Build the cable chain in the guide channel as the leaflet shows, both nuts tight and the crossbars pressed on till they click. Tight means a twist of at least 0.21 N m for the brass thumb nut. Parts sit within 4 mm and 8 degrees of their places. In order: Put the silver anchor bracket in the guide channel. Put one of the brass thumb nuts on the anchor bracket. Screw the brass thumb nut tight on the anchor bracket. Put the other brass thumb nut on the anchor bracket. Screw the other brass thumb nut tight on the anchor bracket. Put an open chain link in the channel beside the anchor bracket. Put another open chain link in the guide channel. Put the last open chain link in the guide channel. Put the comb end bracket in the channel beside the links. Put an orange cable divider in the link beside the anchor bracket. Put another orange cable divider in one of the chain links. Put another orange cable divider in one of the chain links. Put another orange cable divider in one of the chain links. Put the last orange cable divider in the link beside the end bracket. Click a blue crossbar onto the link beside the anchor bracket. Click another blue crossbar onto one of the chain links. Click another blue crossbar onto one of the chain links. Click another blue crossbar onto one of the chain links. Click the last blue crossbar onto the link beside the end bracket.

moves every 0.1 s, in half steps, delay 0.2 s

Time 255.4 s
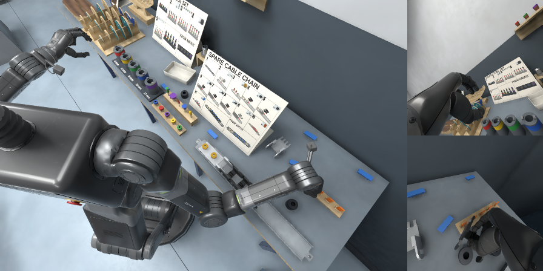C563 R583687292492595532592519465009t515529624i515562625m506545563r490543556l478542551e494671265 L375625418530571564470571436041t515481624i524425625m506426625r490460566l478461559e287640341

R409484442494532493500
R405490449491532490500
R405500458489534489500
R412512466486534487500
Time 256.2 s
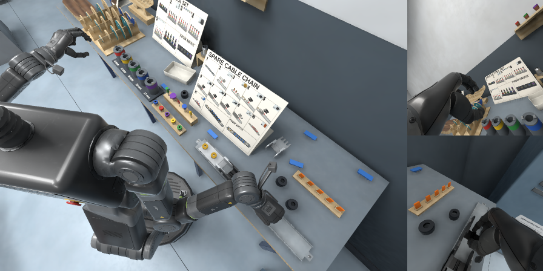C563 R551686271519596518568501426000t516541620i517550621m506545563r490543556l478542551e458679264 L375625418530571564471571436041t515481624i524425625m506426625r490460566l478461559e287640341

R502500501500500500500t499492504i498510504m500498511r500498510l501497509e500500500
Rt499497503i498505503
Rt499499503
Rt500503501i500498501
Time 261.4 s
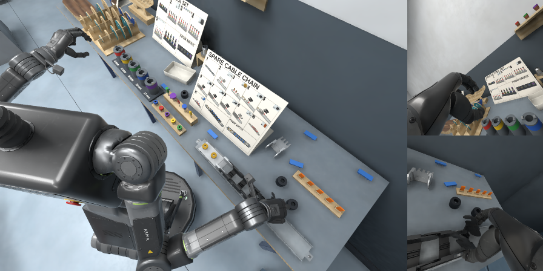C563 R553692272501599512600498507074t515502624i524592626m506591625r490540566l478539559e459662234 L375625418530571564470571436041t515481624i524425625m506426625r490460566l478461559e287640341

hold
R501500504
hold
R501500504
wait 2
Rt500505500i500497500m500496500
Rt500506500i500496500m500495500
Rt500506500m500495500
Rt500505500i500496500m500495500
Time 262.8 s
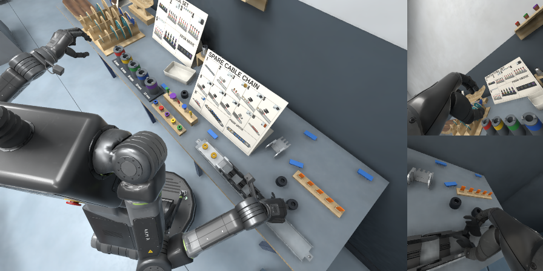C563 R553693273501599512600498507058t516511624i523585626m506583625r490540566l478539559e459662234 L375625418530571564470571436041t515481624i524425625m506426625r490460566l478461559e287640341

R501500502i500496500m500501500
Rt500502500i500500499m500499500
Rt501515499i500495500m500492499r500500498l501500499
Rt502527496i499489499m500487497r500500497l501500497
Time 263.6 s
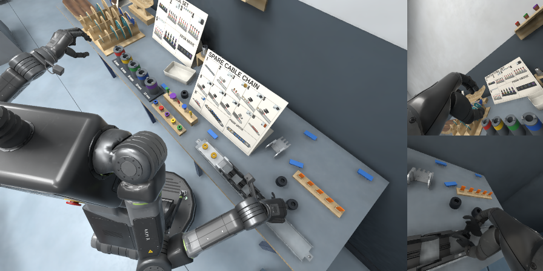C563 R553693273501599512600498507052t515514624i524581625m506581625r490540563l479539557e459662234 L375625418530571564470571436041t515481624i524425625m506426625r490460566l478461559e287640341

R501456504494496502500r500500497l500500498
R501448504487490499500
R498458507476478496500r500501497l500501498
R494476510467468494500
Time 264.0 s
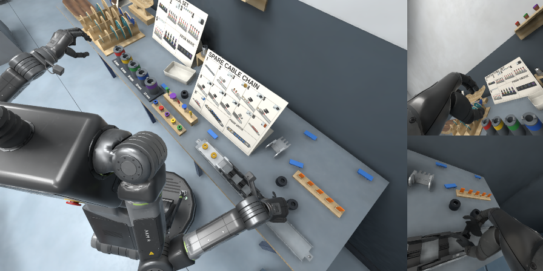C563 R553686273500600509600499509052t515514624i524581625m507581625r490540560l479539554e463659231 L375625418530571564471571436041t515481624i524425625m506426625r490460566l478461559e287640341

R492490510463464494500
R490494509462464490500r499501499l500501499
R490496509465464487500
R490498509467464484500
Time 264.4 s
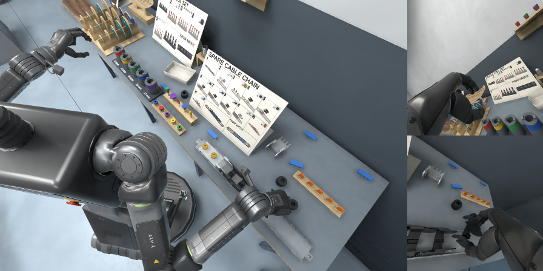C563 R552682273506599486595499532052t515514624i524581625m507581625r490541557l479540552e467653225 L375625418530571564470571436041t515481624i524425625m506426625r490460566l478461559e287640341

R490502509466464482500r500501499l500501499
R489510507468466482500
R491522505475472484500
R495530504484480488500
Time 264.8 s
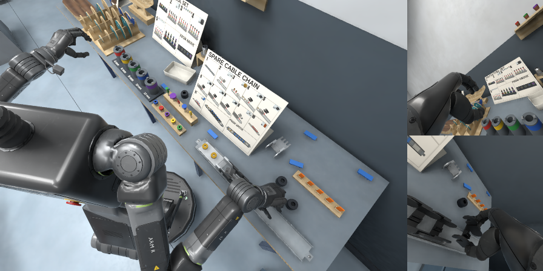C563 R551682274523591466583500555052t516514624i524581625m507581625r490542556l478542551e465648222 L375625418530571564470571436041t515481624i524425625m506426625r490460566l478461559e287640341

R499526502492490494500
R501516502
R501506502
hold
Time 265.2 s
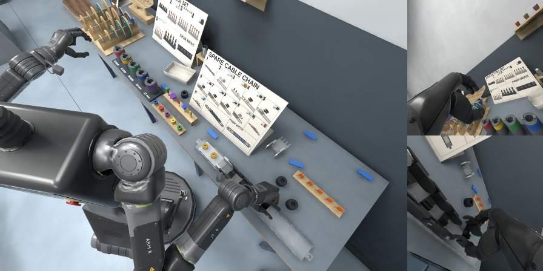C563 R550687274534585460576500565052t516514624i524581625m507581625r490542556l478542551e462649222 L375625418530571564471571436041t515481624i524425625m506426625r490460566l478461559e287640341

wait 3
R501500502
R502502501502500501500
R504506499503498503500
R504508499
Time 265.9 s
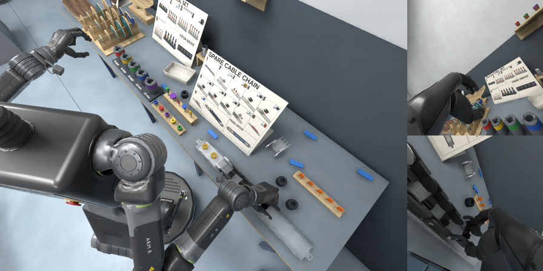C563 R550688274534585460576500565052t516514624i524581625m507581625r490542556l478542551e462649222 L375625418530571564471571436041t515481624i524425625m506426625r490460566l478461559e287640341

R502510499501500502500
R501510502
R501510502
R501512502
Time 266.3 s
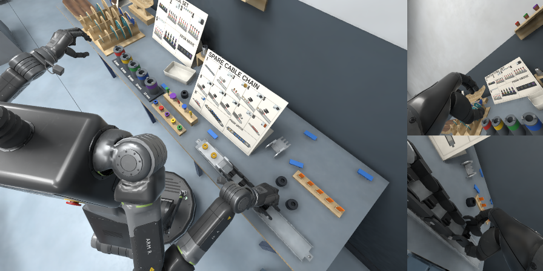C563 R551690273533586461576500565052t516514624i524581625m507581625r490542556l478542551e462649222 L375625418530571564470571436041t515481624i524425625m506426625r490460566l478461559e287640341

R499512502
R499512502
R501510502
R501510502
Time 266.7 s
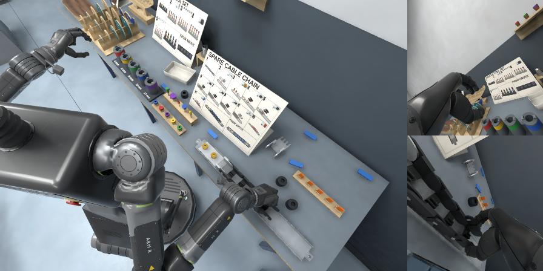C563 R551692273533586461576500565052t516514624i524581625m507581625r490542556l478542551e461650222 L375625418530571564470571436041t515481624i524425625m506426625r490460566l478461559e287640341

R501510502
R501510502
R501510502
R501510502
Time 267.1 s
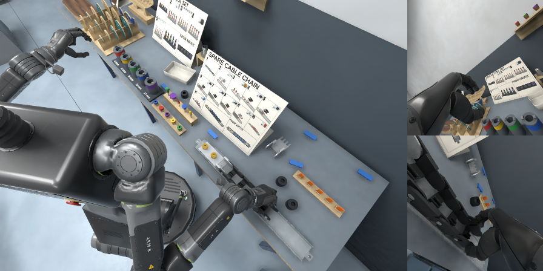C563 R551695273533586461576500565052t516514624i524581625m507581625r490542556l478542551e460651223 L375625418530571564470571436041t515481624i524425625m506426625r490460566l478461559e287640341

R501510502
R501510502
R501512502
R501510502t503531493r500501500
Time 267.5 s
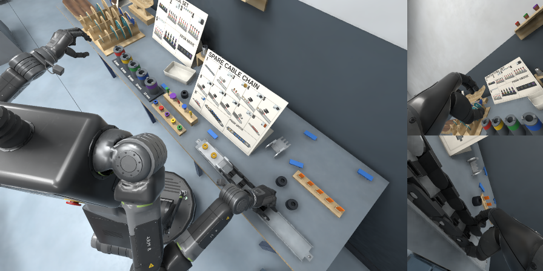C563 R551697273533586461576500565052t515514624i524581625m507581625r490542556l478542551e459652224 L375625418530571564471571436041t515481624i524425625m506426625r490460566l478461559e287640341

R501498502
hold
hold
hold
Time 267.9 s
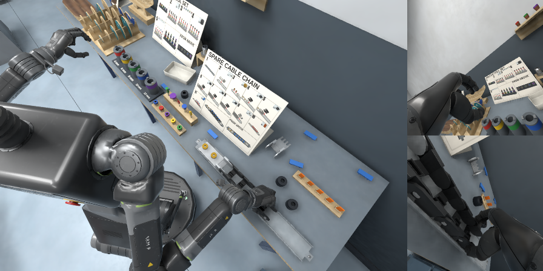C563 R550697273533586461576500565052t515514625i524581625m506581625r490543556l478542551e459652224 L375625418530571564471571436041t515481624i524425625m506426625r490460566l478461559e287640341

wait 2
Rt502521496i499490499m499489498
Rt500505500i500498500m500497500
Rt500499500i500501500m500501500
Rt500499500i500501500m500501500
Rt500499500i500502500m500502500
Rt500498500i500503500m500502500
Rt500493500i500507500m500507500r500499502l500499501
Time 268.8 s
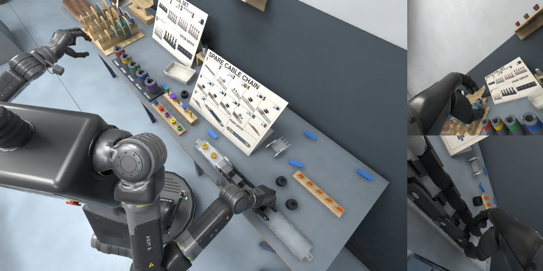C563 R551697273533586461576500565057t515511625i524583625m506583625r490543556l478542551e459652224 L375625418530571564471571436041t515481624i524425625m506426625r490460566l478461559e287640341

Rt500490500i500509500m500509500r500498504l501497503
Rt500493500i500505500m500506500r500499503l500499504
Ri500502500r500499506l500499503
R500494500l501499505
R500480500t500501500r500499505
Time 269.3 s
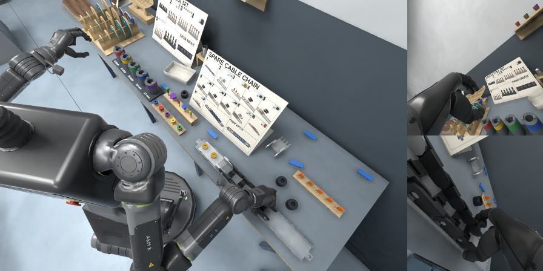C563 R551697273533586461576500565074t515502625i524591626m506591625r490541560l478540554e459652224 L375625418530571564470571436041t515481624i524425625m506426625r490460566l478461559e287640341

R501464502r500500502l501500504
R501452504r500500502
R501448502r500500501l500500501
R501458502
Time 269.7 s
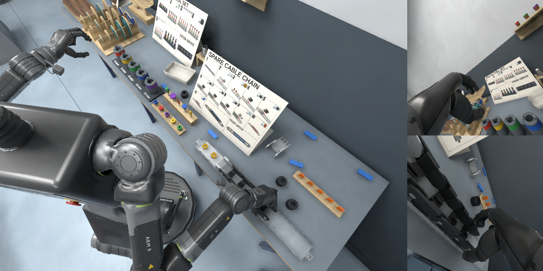C563 R551692273533586462576500565074t515502625i524591626m506591625r490540565l479539559e461649222 L375625418530571564471571436041t515481624i524425625m506426625r490460566l478461559e287640341

R501472502
hold
hold
hold
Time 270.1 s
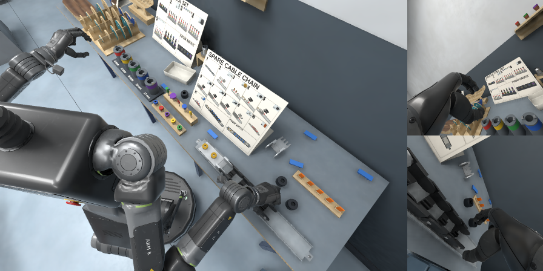C563 R551685273533586462576500565074t515502625i524591626m506591625r490540566l479539560e463647220 L375625418530571564470571436041t515481624i524425625m506426625r490460566l478461559e287640341

hold
R501498502t499498500i498503500m499492498
Rt500493500i496508500m498470486
Rt500488499i494512499m499458468
Rt500489498i493510498m501466457
Rt500493498
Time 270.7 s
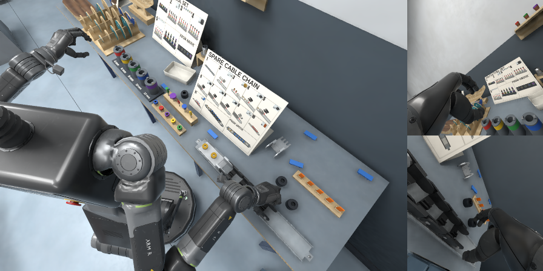C563 R551685273533586461576500565071t515497625i521598626m505569616r490540566l479539560e463647220 L375625418530571564471571436041t515481624i524425625m506426625r490460566l478461559e287640341

hold
Rm500499493
Rt500499500
hold
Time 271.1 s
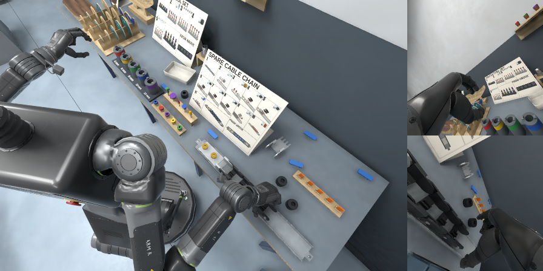C563 R551685273533586461576500565071t515488623i515606624m506544578r490540566l479539560e463647220 L375625418530571564470571436041t515481624i524425625m506426625r490460566l478461559e287640341

B498494505
B493484513
B489472522
B485461530
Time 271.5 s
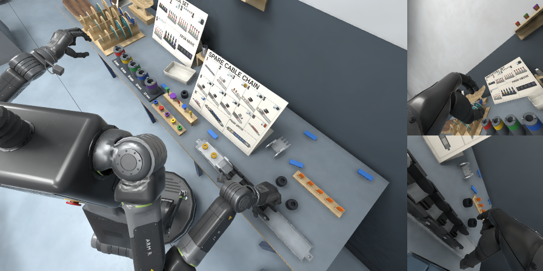C563 R551684274534586462575500566072t515487623i515606624m506544575r490540566l479539560e467647220 L374625418530571564471571435041t515481624i524425625m506426625r490460566l478461559e289640338

B482451537
B479444542
B478440546
B478439548
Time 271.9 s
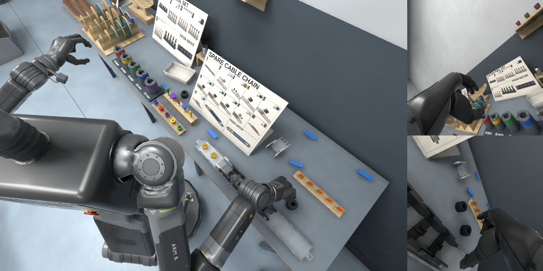C563 R570685279537586465568500573072t515487623i515606624m506544575r490540566l479539560e493647216 L380625404524571567477571433041t515481624i524425625m506426625r490460566l478461559e304640316

B478440547
B479443544
B481448540
B483455535
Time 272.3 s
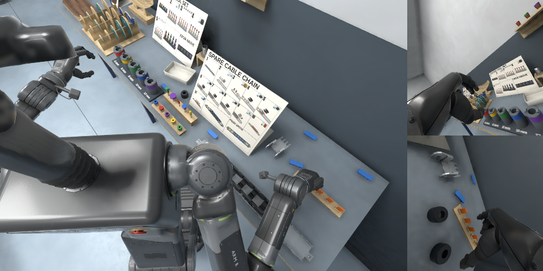C563 R595685288541586470558500582072t515487623i515606624m506544575r490540566l479539560e526647216 L389625387514571569487571431041t515481624i524425625m506426625r490460566l478461559e325640289

B486465528
B490476519
B495488509
hold
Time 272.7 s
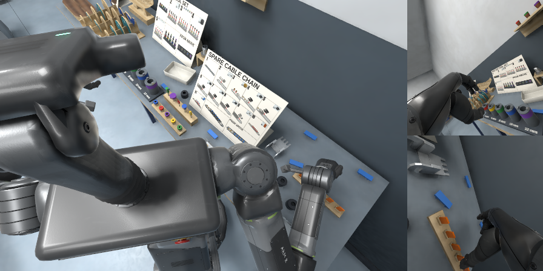C563 R612685298543586475550501587072t515487623i515606624m506544575r490540566l479539560e547647219 L398624376507571570493571430041t515481624i524425625m506426625r490460566l478461559e341639273

hold
hold
hold
hold
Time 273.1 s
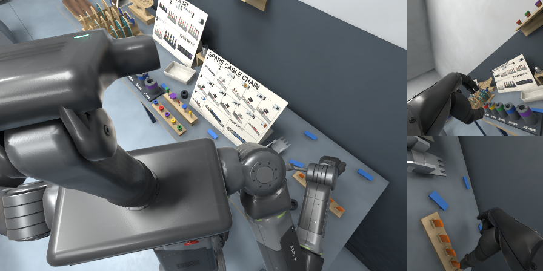C563 R611684299544586475549500587072t515487623i515606624m506544575r490540566l479539560e548647219 L397625375507571570494571429041t515481624i524425625m506426625r490460566l478461559e341639273

hold
hold
hold
R498490501501494502500t500505501i500499500e498492494
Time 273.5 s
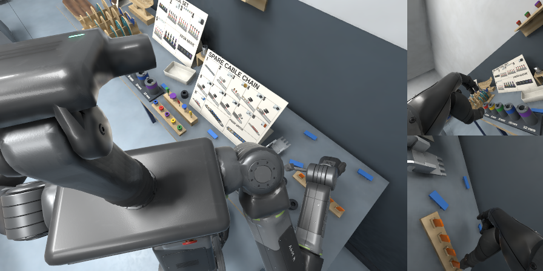C563 R612685298544586475549500587072t515487623i515606624m506544575r490540566l479539560e548647219 L398624375507571570494571430041t515481624i524425625m506426625r490460566l478461559e342640273

R499482498504488505500t500512502i500494502e498480486
R500474494507480511500t500517501i500489501e497466476
R500468492508472514500t500514500i500489500e502454470
R500468494508468514500t500511500i500490500e505452474
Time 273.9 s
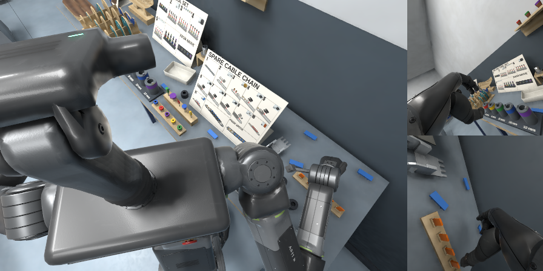C563 R612683298543588479544500590061t515496624i515600626m506544575r490540566l479539560e547643216 L398625375507571570494571430041t515481624i524425625m506426625r490460566l478461559e342640273

R500470500511468516500t500511500i500490500e509458481
R500474506511468518500t500514500i500488500e511478493
R500478515509466518500t500512500i500490500e517502508
R498482530508460523500t500503500i500489500e532522524
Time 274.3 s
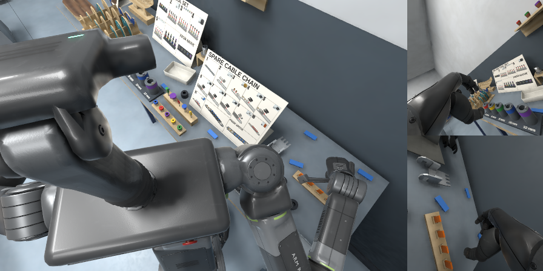C563 R612677297536593494523497597037t515512624i515585626m506544575r490540566l479539560e549635212 L398625375507571570494571430041t515481624i524425625m506426625r490460566l478461559e342640273

R495486543509456525500t500501500i500495500e547536543
R492494562507454527500t500501500i500495500e561548564
R489504580505454528500t500505499i500493499m500500499r500500499l500500499e571554584
R484512594501456527500t500501500i500498500m501500500r499500500l500501500e571554601
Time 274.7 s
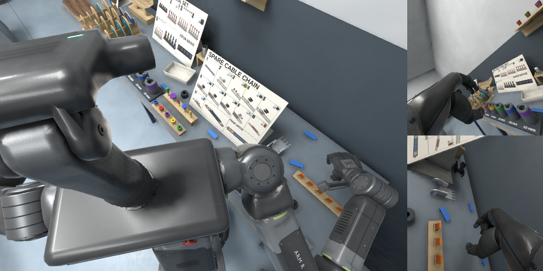C563 R611673304520598509494492600024t515519624i515574626m506543574r490540566l479539560e559642221 L398625375507571570494571430041t515481624i524425625m506426625r490460566l478461559e342640273

R479516599498462523500t500501500r499500500l501500500e570536597
R474518602497468518500r500500501l500500501e566514588
R470522602494472514500m499500500
R467522600493478512500
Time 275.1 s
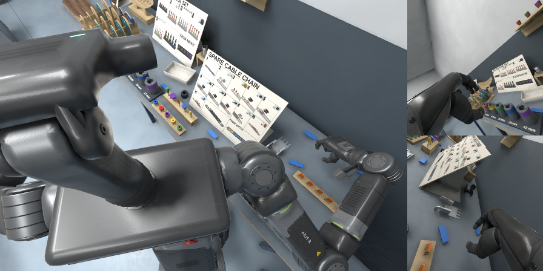C563 R606676324499599512466488593020t515522624i515572626m507543574r489540566l479539560e574650241 L398625375507571570494571430041t515481624i524425625m506426625r490460566l478461559e342640273

R465524601494482510500 L498500501
R462524602494484508500
R459524598493486506500
R456522597495488504500l501500499
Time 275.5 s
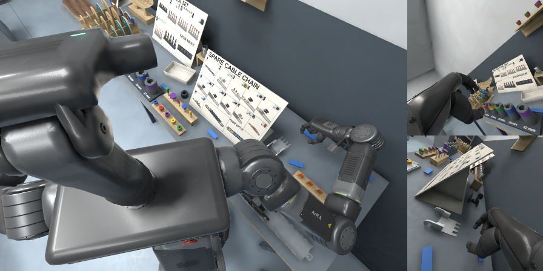C563 R599682345489599507453489587020t515522624i515572626m506543574r490540567l478539560e584650258 L398625375507571570494571430041t515481624i524425625m506426625r490460566l478461559e341639273

R452522596494490502500
R449520595494490500500
R446518591494492500500
R445516586496494499500
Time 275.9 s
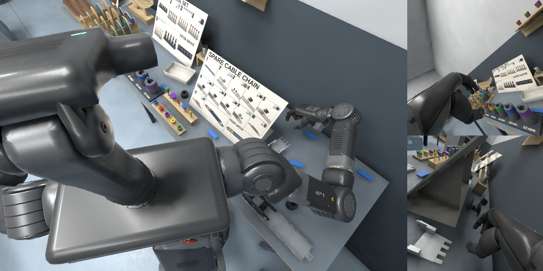C563 R590687364486599500445492583020t515522624i515572626m506543574r490540567l479539559e589648277 L398625375507571570494571430041t515481624i524425625m506426625r490460566l478461559e341639273

R445514577496496499500
R443510572496496499500
R440508570496496499500
R439506564497496497500
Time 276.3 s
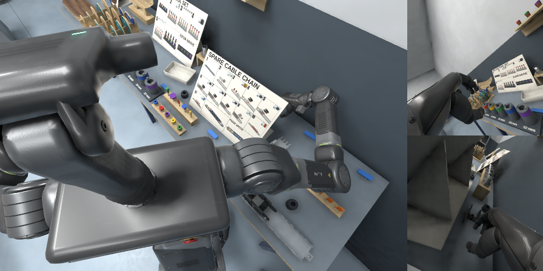C563 R579691382486599494441497581020t515522624i515572626m506543574r490540567l479539559e588647293 L398625375507571570494571429041t515481624i524425625m506426625r490460566l478461559e341639273

R439504556497496497500
R454502537
R474502520500498500500
R489502507
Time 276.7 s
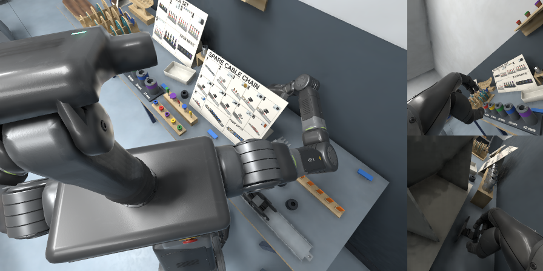C563 R567692394488599490438500579020t515522624i515572626m506543574r490540567l479539559e584648306 L398625375507571570494571429041t515481624i524425625m506426625r490460566l478461559e341639273

R496498501
hold
hold
hold
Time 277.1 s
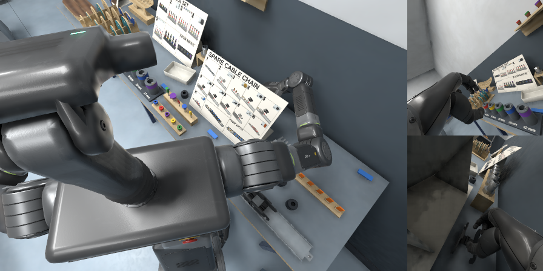C563 R565693396488599490438500578020t515522624i515572626m506543574r490540567l479539559e583649307 L398625375507571570494571429041t515481624i524425625m506426625r490460566l478461559e341639273

hold
R499498498
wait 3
R501508498500502500500
R505520496
R505532496
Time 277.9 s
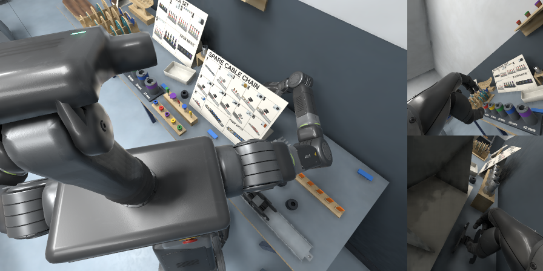C563 R565693396488599490438500578020t515522624i515572626m506543574r490540567l479539559e583649307 L398625375507571570494571429041t515481624i524425625m506426625r490460566l478461559e341639273

R504534499
R502534499
R500526500
R500518500
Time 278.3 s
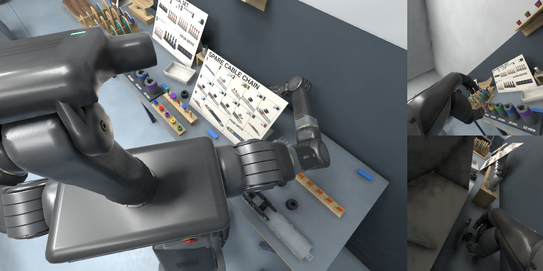C563 R567700395488599490439500579020t515522624i515572626m506543574r490540567l479539559e581651307 L398625375507571570494571429041t515481624i524425625m506426625r490460566l478461559e341639273

R498510499
R498506499
hold
hold
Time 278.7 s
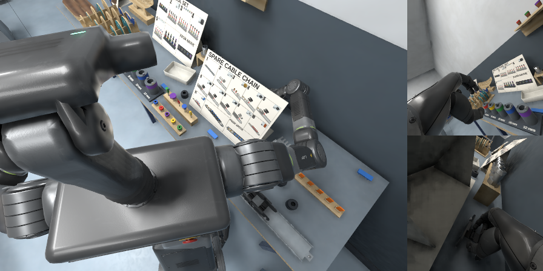C563 R567703395488599491439500579020t515522624i515572626m506543574r490540566l479539559e580652307 L398625375507571570494571429041t515481624i524425625m506426625r490460566l478461559e341639273

Rt500504500i500494500
hold
Rt500504500i500494499
Rt500504500i500493499
Rt500504500i500499500
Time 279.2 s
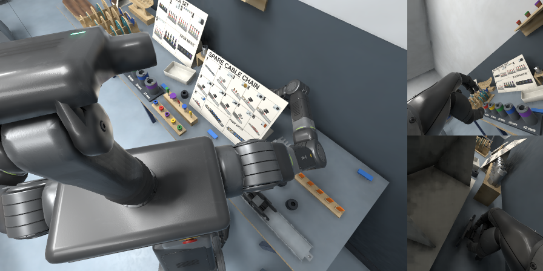C563 R567703395488599491439500579014t515525624i516567626m506543574r490540566l479539559e580652307 L398625375507571570494571429041t515481624i524425625m506426625r490460566l478461559e341639273

Rt500504500
Rt500500499i500498500
Rt500510497i501486496m500500499r500500498l500500499
Rt502521493i504476491m500500497r500500497l500500497
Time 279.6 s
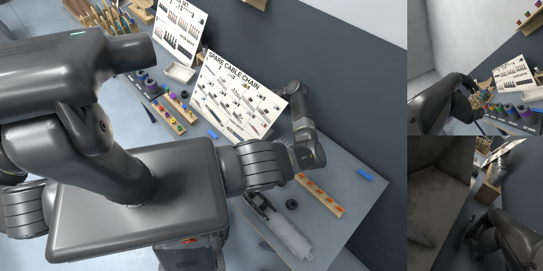C563 R567703395488599491439500579011t515529624i516566626m506543574r490540566l479539559e580652307 L398625375507571570494571429041t515481624i524425625m506426625r490460566l478461559e341639273

Rt503528489i505471487r500500497
Ri504473488m500500497r500500497l501500497
Rt503528489m501500497r500500497
Rm501500497r500500497l501501498
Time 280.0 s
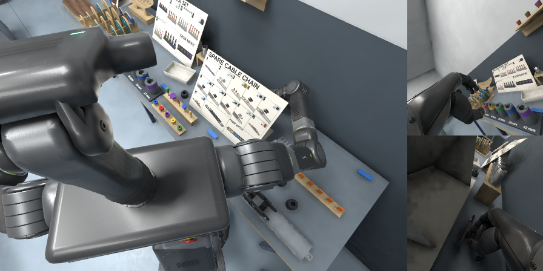C563 R566703395488599491439500579008t515529624i517562625m506543571r490540563l479539557e580652307 L398625375507571570494571429041t515481624i524425625m506426625r490460566l478461559e341639273

Rm500500497r500500497l500500498
hold
R500494500m500500497r500501497l500500498
R500484500
